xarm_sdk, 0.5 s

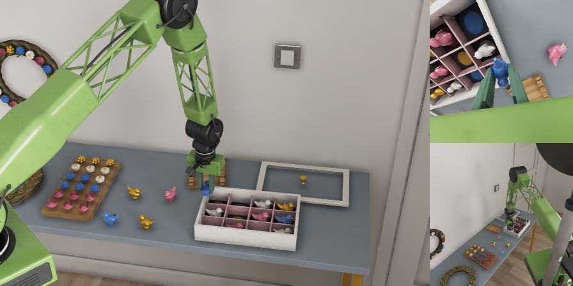R 807 129 96, 0 -1 -100, -53 85 0, 25. Base. Camera -139 -1113 1339, 51 65 -56, 78 -63 -2
arm.set_servo_cartesian([807.4, 128.7, 96.5, -179.7, -0.2, -148.2])
arm.set_gripper_position(207)
base.move(0.0, 0.0, 0.0)

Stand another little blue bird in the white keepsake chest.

arm.set_servo_cartesian([857.6, 94.2, 96.3, -179.8, -0.4, -191.7])
arm.set_gripper_position(153)
base.move(0.0, -0.1, 0.0)
